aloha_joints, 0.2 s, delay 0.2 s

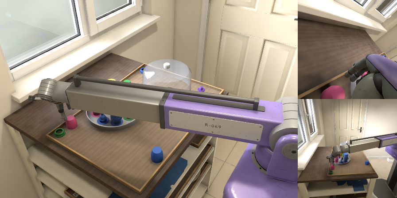R joints -16 87 304 -37 -81 80, 868 126 89, -1 -2 -100, 49 -87 1, 58, tips 15 11 122, 21 84 123, 4 84 123, -13 85 120, -28 85 106. Torso joints 688. Base. Camera 37 669 856, 47 -64 -61, -82 -57 -3
[-0.282, 1.522, 0.304, -0.649, -1.409, 1.405, 0.62, 0.015, 0.011, 0.122, 0.021, 0.084, 0.123, 0.004, 0.084, 0.123, -0.013, 0.085, 0.120, -0.028, 0.085, 0.106, 0.688, 0.000, 0.000, 0.000]

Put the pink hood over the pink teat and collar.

[-0.280, 1.517, 0.303, -0.648, -1.402, 1.408, 0.63, 0.015, 0.011, 0.122, 0.021, 0.084, 0.123, 0.004, 0.084, 0.123, -0.013, 0.085, 0.120, -0.028, 0.085, 0.106, 0.688, 0.000, 0.000, 0.000]
